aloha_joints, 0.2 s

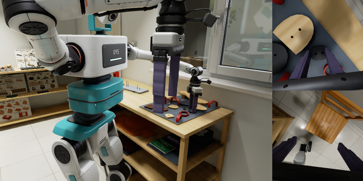R joints 128 48 -110 93 -65 98 -138, 459 -277 319, 0 0 -100, 0 -100 0, 128. L joints 66 68 -78 87 -99 79 48, 458 442 21, 0 0 -100, 48 -88 0, 44. Torso joints 370. Base. Camera 570 -726 472, -39 88 -28, 91 41 1
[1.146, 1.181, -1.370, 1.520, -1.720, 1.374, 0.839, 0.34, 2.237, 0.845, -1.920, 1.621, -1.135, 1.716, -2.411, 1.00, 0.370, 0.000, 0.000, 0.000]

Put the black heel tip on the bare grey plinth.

[1.202, 1.204, -1.336, 1.559, -1.699, 1.459, 0.848, 0.26, 2.237, 0.846, -1.920, 1.621, -1.135, 1.716, -2.411, 1.00, 0.371, 0.000, 0.000, 0.000]
